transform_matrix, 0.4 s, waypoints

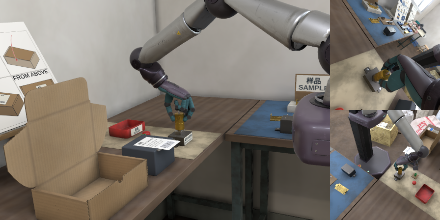R 555 -282 88, 0 0 -100, -92 -38 0, 24, tips 16 26 124, 24 65 125, 6 65 124, -10 40 61, -21 40 55. Base. Camera 93 828 431, 41 -88 -25, -91 -41 -6
matrix: 0.381 -0.924 0.000 0.555 -0.924 -0.381 0.000 -0.282 0.000 0.000 -1.000 0.088; gripper: 0.024; thumb: 0.016 0.026 0.124; index: 0.024 0.065 0.125; middle: 0.006 0.065 0.124; ring: -0.010 0.040 0.061; little: -0.021 0.040 0.055
base: 0.000 0.000 0.000

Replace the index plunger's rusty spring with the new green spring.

matrix: 0.929 -0.371 0.000 0.555 -0.371 -0.929 0.001 -0.283 0.000 -0.001 -1.000 0.088; gripper: 0.009; thumb: 0.018 0.053 0.115; index: 0.021 0.050 0.120; middle: 0.006 0.052 0.119; ring: -0.010 0.041 0.057; little: -0.021 0.041 0.052
